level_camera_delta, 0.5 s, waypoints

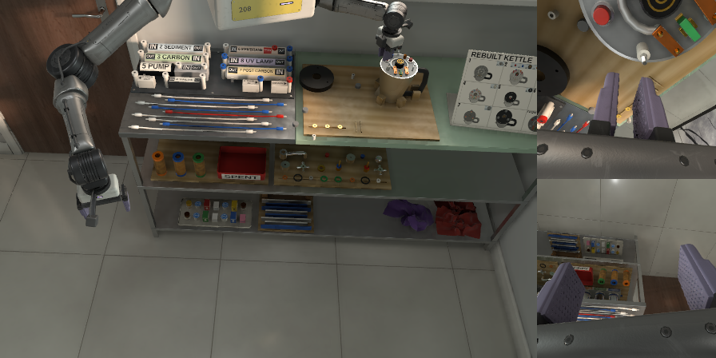R -400 1091 707, 0 100 0, -97 0 -26, 94. L 477 1213 1499, 1 100 0, 46 0 -89, 18. Base. Camera 1456, 2 80 59, 100 -2 0

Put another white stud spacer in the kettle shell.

R500500500 L443550572500500500506 B500500500
